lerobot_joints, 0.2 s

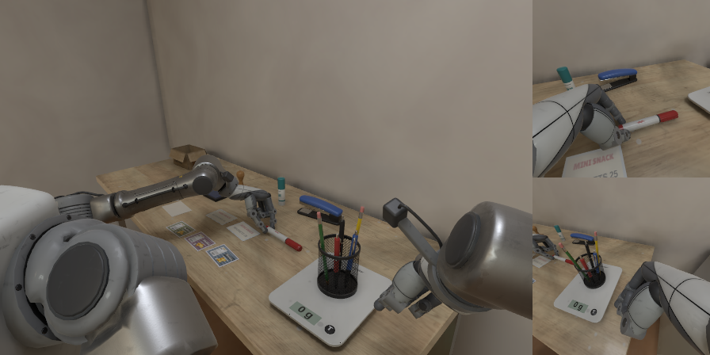R joints -44 41 85 120 -84 98 -151, 175 -544 921, 22 50 -84, 76 -62 -17, 0, tips 22 48 87, 18 52 135, 7 47 80, -11 43 71. L joints 71 -1 -56 77 60 -58 47, 567 -340 820, -37 -36 -86, -71 71 0, 2, tips 16 -37 134, 17 -64 135, 7 -47 74, -11 -43 66. Torso joints 557. Camera -180 -421 1255, 93 10 -35, 9 -100 -4
{"right_j1.pos": -43.7, "right_j2.pos": 40.8, "right_j3.pos": 84.5, "right_j4.pos": 120.4, "right_j5.pos": -83.9, "right_j6.pos": 97.9, "right_j7.pos": -150.8, "right_grip.pos": 0, "right_thumb_x.pos": 22.5, "right_thumb_y.pos": 47.6, "right_thumb_z.pos": 86.6, "right_index_x.pos": 18.5, "right_index_y.pos": 52.0, "right_index_z.pos": 134.6, "right_middle_x.pos": 6.8, "right_middle_y.pos": 47.3, "right_middle_z.pos": 80.3, "right_ring_x.pos": -10.8, "right_ring_y.pos": 43.4, "right_ring_z.pos": 71.2, "left_j1.pos": 70.6, "left_j2.pos": -1.0, "left_j3.pos": -56.0, "left_j4.pos": 76.6, "left_j5.pos": 60.0, "left_j6.pos": -57.8, "left_j7.pos": 46.9, "left_grip.pos": 2, "left_thumb_x.pos": 16.4, "left_thumb_y.pos": -37.1, "left_thumb_z.pos": 133.9, "left_index_x.pos": 17.0, "left_index_y.pos": -63.7, "left_index_z.pos": 134.8, "left_middle_x.pos": 6.9, "left_middle_y.pos": -47.3, "left_middle_z.pos": 74.2, "left_ring_x.pos": -11.1, "left_ring_y.pos": -43.5, "left_ring_z.pos": 65.6, "t1.pos": 556.8}

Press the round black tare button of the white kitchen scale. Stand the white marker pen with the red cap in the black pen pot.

{"right_j1.pos": -43.7, "right_j2.pos": 40.8, "right_j3.pos": 84.6, "right_j4.pos": 120.5, "right_j5.pos": -83.9, "right_j6.pos": 97.9, "right_j7.pos": -150.8, "right_grip.pos": 0, "right_thumb_x.pos": 23.0, "right_thumb_y.pos": 47.6, "right_thumb_z.pos": 86.6, "right_index_x.pos": 18.3, "right_index_y.pos": 52.0, "right_index_z.pos": 135.0, "right_middle_x.pos": 7.1, "right_middle_y.pos": 47.0, "right_middle_z.pos": 81.1, "right_ring_x.pos": -10.8, "right_ring_y.pos": 43.4, "right_ring_z.pos": 71.1, "left_j1.pos": 72.0, "left_j2.pos": -0.7, "left_j3.pos": -55.0, "left_j4.pos": 77.3, "left_j5.pos": 60.6, "left_j6.pos": -59.1, "left_j7.pos": 47.6, "left_grip.pos": 0, "left_thumb_x.pos": 17.4, "left_thumb_y.pos": -48.1, "left_thumb_z.pos": 130.9, "left_index_x.pos": 19.0, "left_index_y.pos": -53.7, "left_index_z.pos": 131.9, "left_middle_x.pos": 6.9, "left_middle_y.pos": -47.3, "left_middle_z.pos": 71.2, "left_ring_x.pos": -11.1, "left_ring_y.pos": -44.5, "left_ring_z.pos": 63.4, "t1.pos": 556.9}
